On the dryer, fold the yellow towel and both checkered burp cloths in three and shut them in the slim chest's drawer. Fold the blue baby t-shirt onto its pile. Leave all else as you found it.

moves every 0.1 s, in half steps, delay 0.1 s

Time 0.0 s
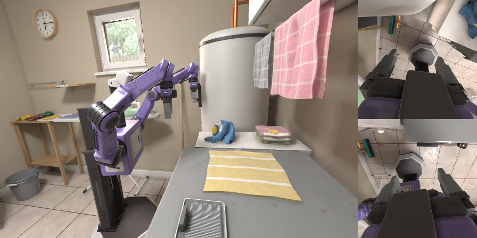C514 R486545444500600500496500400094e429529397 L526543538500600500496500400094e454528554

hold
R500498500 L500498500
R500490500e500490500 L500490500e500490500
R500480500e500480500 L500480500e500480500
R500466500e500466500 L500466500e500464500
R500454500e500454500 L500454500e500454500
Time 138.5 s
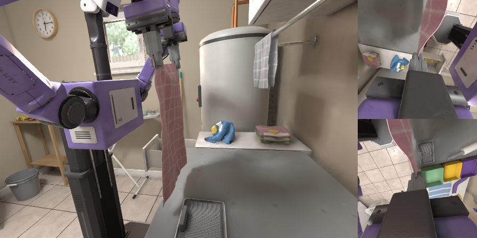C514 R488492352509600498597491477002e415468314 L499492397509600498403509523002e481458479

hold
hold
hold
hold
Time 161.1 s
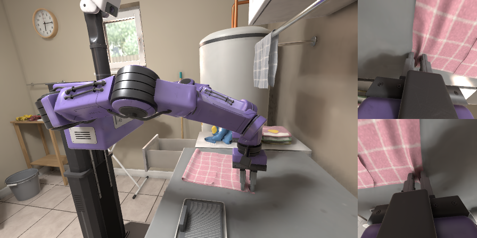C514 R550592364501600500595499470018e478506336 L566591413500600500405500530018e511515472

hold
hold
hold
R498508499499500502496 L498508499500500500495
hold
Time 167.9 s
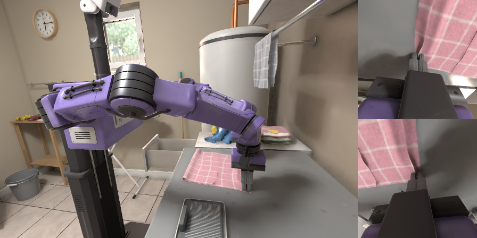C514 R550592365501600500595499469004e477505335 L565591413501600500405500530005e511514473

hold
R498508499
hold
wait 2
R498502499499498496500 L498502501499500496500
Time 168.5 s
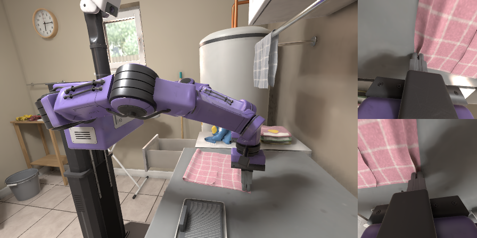C514 R550592365500600500595500469002e478505335 L565591413500600500405500530003e511514473

R498496501497498489500 L498496501497500489500
R496486501493500479500 L495488503493500479500
R493478502489500472500e474456474 L495478503489500472500e506456560
R491472504487500465500 L493472504489500466500
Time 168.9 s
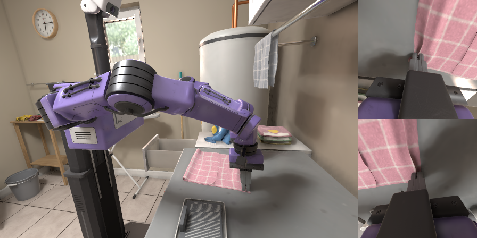C514 R549590365510599497595489470002e475501333 L565590413511599497405511530003e512510478

R488472505488500463500 L488472505488500463500
R486476504488500463500 L486476506488500463500
R486478506488500463500 L483478508488500463500
R483482508488500463500 L481480507486502463500
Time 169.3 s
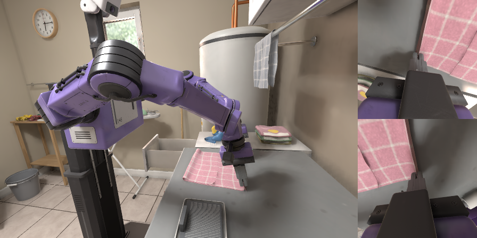C514 R547586365527596491591472471002e471493330 L563586414527596492408528529003e511502486

R479482508488500463500e479452502 L479482508488502463500e488456540
R476486512488500463500e482458505 L476486512488502463500e489462536
R472488511488500463500e484464506 L471490513487500465500e489470530
R469492514489500466500e488470507 L469492514489500468500e490474528
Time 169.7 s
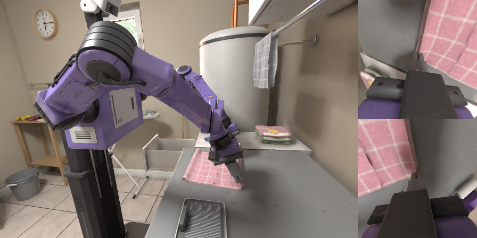C514 R544584367545588485584453473002e468486331 L560584416545588486416547527003e509495492

R466494517492500471500 L465494515489500472500
R460494517491500474500 L460496517491500474500
R457496521492500477500 L455496520493500475500
R452496522492500477500 L452496522492500477500
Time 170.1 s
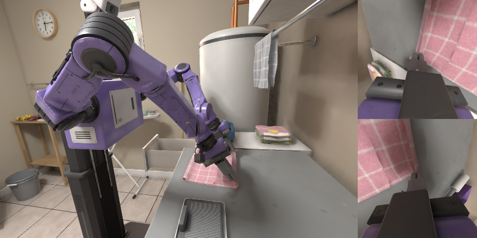C514 R539583369557580482576440476002e467483332 L554583418557580482424560524003e508493496

R450498521492500477500 L450496521494500477500
R450496523493500479500 L450496521493500479500
R452496523495500482500e507502506 L450498521494500484500
R452498523 L450500523e498506522
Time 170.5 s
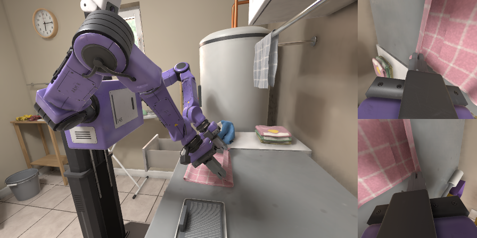C514 R531583373565573479569431478002e467482333 L547583421566573479431569522003e507492499

R450502523498500493500 L450502523e498504520
R450506523 L448504522e497504516
R448506522 L450506523e498502514
R450508523 L450508523e498504514
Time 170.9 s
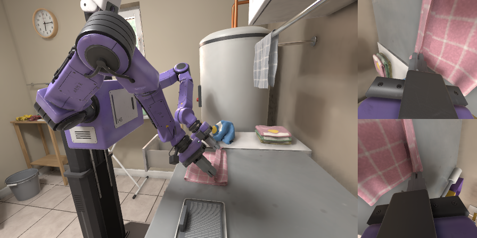C514 R524583376568571479567429478002e468482334 L539583424567571479432570521003e507492502

R450508523 L450508523
R450510523 L450510523
R452510522 L450510521
R457510519 L457510519
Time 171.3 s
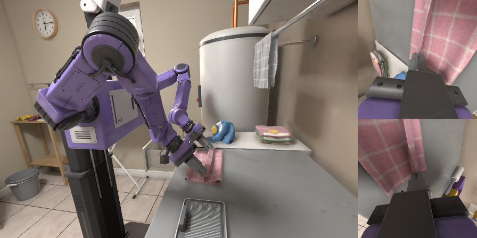C514 R515584380568571479567429478002e469482337 L531584428567571479432570521003e506493504

R465508515 L465508515
R476504510
L488502505
hold
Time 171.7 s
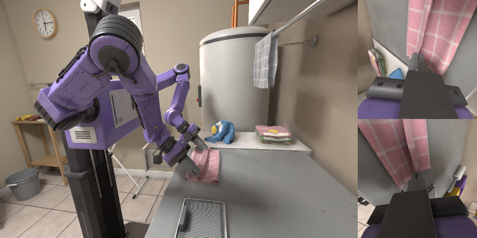C514 R511585381567571479567429478002e470482339 L527585430567571479432570521003e507493504

hold
hold
R496500501 L495500503501500498500
R491500504499500498500 L489500503
R484500506 L481500507499500496500
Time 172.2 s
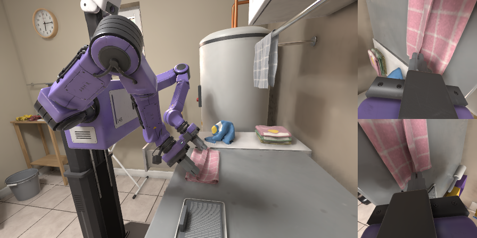C514 R511585381567571479567429478002e471482339 L527585430567571479432571521003e507493504

R479500508497500495500 L475500507497500495500
R477500508 L475500507497500495500
R479500507497500495500 L479500507499500496500
L486500504
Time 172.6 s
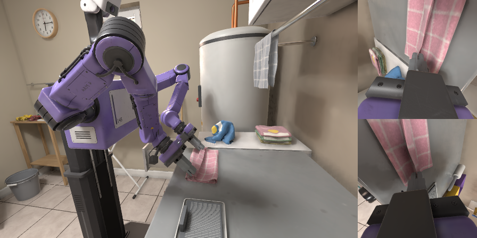C514 R508585382569569478566428479002e472482341 L523585431569569478434572521003e507494504

hold
hold
hold
hold
R498500501502500501510 L498500499500500500510
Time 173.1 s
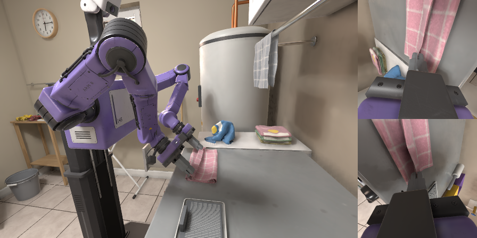C514 R507585383570568478565427479002e472482342 L522585431569569478435573521003e507494504

R496498501501500502518 L498498501499500502518
R493496502502500507500 L493496502500500506500
R489494501503500511500 L489492503503500511500
R482490503507500519500 L482490505507500519500
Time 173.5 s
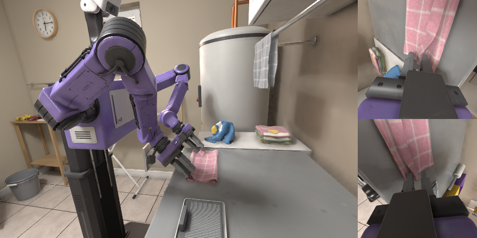C514 R506585383567571478568430479020e471482341 L521585431567571479432570521021e507493504

R476486505509500528500e466482459 L475488507511500528500
R471482506511500534500 L473484507511500532500
R473480507512500537500 L474480505512500537500e478466527
R477478506514500537500 L478476504512500539500
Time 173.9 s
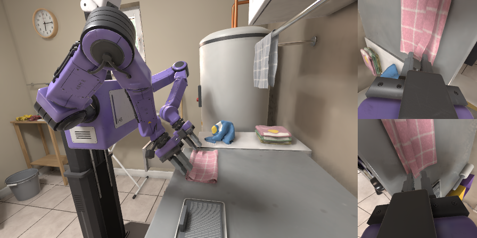C514 R502583383556581481577441476020e466479335 L518583432557580482423559525021e504488507

R484476506514500537500 L482474503512500539500
R488472507514500539500 L487470502512500539500
R490468505514500539500 L489468501512500539500
R493464504514500539500 L492466500514500539500
